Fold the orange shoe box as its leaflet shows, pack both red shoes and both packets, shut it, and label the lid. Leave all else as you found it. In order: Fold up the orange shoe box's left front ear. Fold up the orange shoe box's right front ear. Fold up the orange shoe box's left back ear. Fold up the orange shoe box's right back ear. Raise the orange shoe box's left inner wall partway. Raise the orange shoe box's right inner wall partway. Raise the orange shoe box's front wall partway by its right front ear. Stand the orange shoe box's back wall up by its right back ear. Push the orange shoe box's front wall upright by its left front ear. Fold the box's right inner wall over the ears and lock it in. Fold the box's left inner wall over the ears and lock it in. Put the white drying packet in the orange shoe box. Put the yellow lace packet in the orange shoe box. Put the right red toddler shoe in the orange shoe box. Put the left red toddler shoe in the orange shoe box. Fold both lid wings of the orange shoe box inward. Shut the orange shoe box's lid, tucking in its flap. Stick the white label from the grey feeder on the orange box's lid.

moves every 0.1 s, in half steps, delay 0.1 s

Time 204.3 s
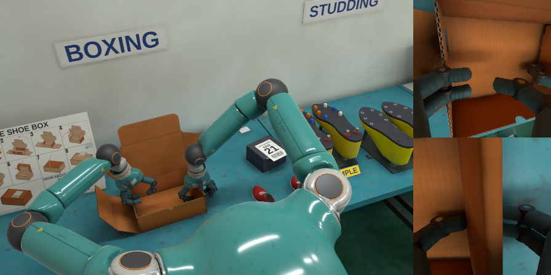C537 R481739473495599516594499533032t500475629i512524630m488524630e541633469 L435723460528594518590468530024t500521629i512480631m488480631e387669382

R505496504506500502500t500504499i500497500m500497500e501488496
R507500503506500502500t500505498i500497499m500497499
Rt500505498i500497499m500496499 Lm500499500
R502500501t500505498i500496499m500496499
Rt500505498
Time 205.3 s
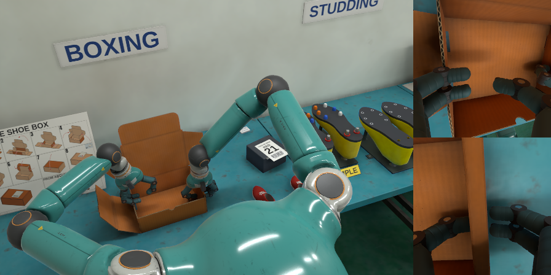C537 R483738474493598521595500533012t500485626i512515628m488515628e541631469 L435723460527595518590469530025t500521629i512479631m488479631e387668382

Rt500506498i500495499m500495499
Rt500506498i500495499m500494499 Li500501500
Rt500506498i500494499m500494499 Lm500500499
R501500498502500501500t500507497i500494499m500493498
Rt500508496i500493498m500492498 Lm500501499
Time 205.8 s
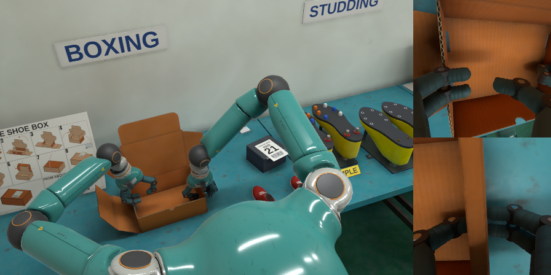C537 R483738474493597521594500533005t500489627i512511628m488511628e541631469 L435723460527595518590468530024t500521629i512480631m488479630e387668382

Rt500509495i500493497m500492497
Rt500510495i500492497m500491497
Rt500511494i500491496m500490496
Rt500511493
Rt500512492i500489494m500488494 Lm500500501
hold
Li500499500
R497500500500500500500t500514491i500488494
Rm500487493
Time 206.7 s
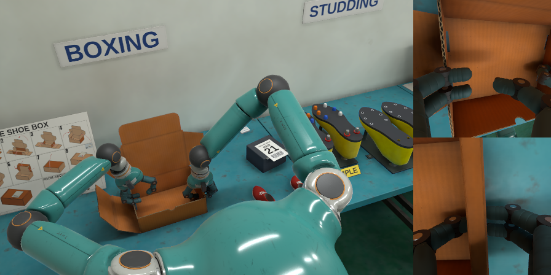C537 R483738474493597522594499533004t500490628i512511630m488511630e541631468 L435723460527594518590468530024t500521630i512480631m488480631e387668382

R498498499
Rt500514490i500487493
R498500499
hold
R498508499507500503500t500512492i500489494m500489494
R498518499521500506500t500510494i500491495m500491495
